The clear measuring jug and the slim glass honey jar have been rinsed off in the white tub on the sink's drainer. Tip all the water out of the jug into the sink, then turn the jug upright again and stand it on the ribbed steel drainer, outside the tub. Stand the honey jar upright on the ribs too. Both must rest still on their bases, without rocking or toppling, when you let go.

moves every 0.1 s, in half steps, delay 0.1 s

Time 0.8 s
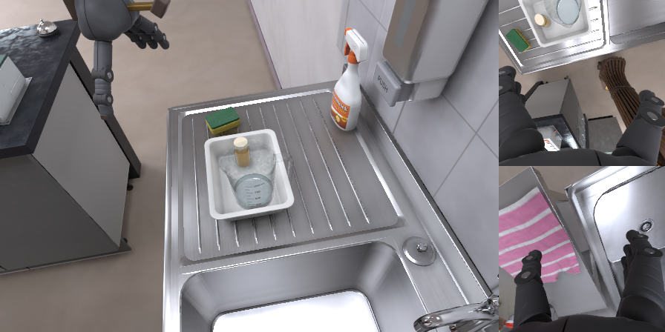C551 R478655159500600500516500599126t500425645i523574647m500574647r477574647e399626172 L441575364500600500483500401126t500600627i523400631m500400631r477400631e356529374

Li500497498m500497498r500497498
Lt500499501i500501500m500501500r500501500
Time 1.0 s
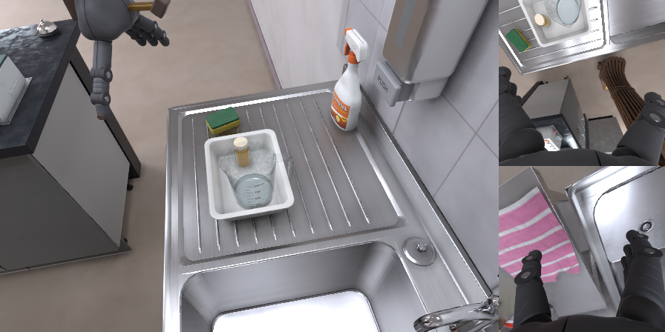C551 R478655159500600500516500599126t500425645i523574647m500574647r477574647e399626172 L441575364500600500483500401126t500602625i523399630m500399630r477399630e356529374

L506498498498500497500t500490509i500511507m500511507r500511507
L519496497496498490500t500487511i500513509m500513509r500513509
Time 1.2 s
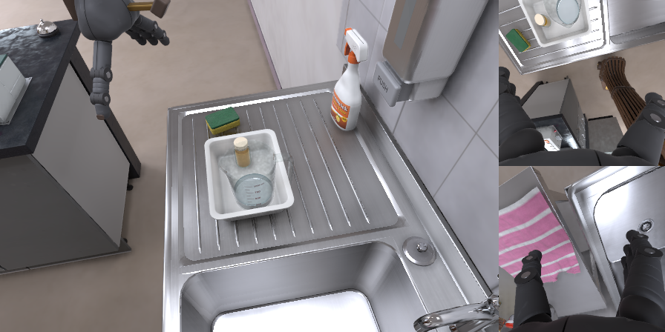C551 R478655159500600500516500599126t500425645i523574647m500574647r477574647e399626172 L441574364501600500483500401126t500600627i523402632m500402632r477402632e356529374

L541494493490496480500t500487510i500513508m500513508r500513508
L564494488480494468500t500486510i500510507m500510507r500510507
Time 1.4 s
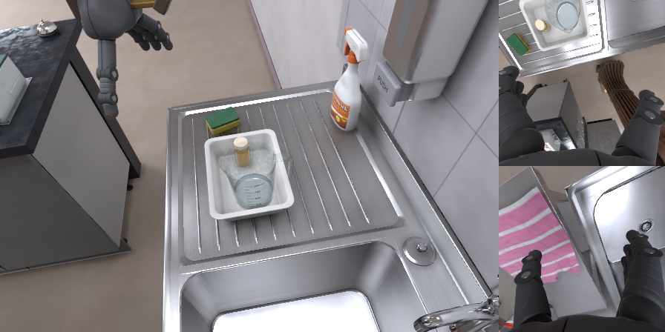C551 R479655159500600500516500599126t500425645i523574647m500574647r477574647e399626172 L444574363505600498484499401126t500594633i523409636m500409636r477409636e357529374

L579500483466492462500t500494504i500507505m500507505r500507505
R498498501 L589508479455488462500t500496503i500505503m500505503r500505503
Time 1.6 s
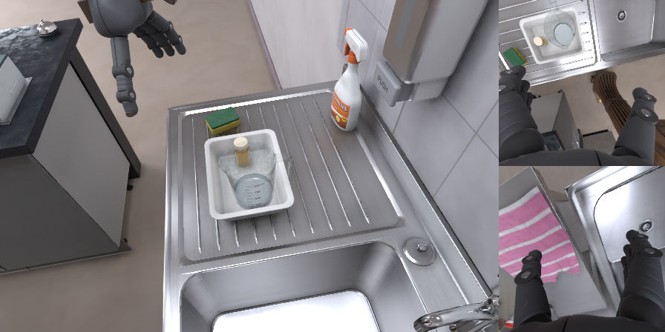C551 R478655159500600500516500599126t500425645i523574647m500574647r477574647e399626172 L454574361521597485486488402126t500586638i523416641m500416641r477416641e357531376

L593520479440484465500i500502501m500502501r500502501
L592532477426480466500t500492504i500505502m500505502r500505502
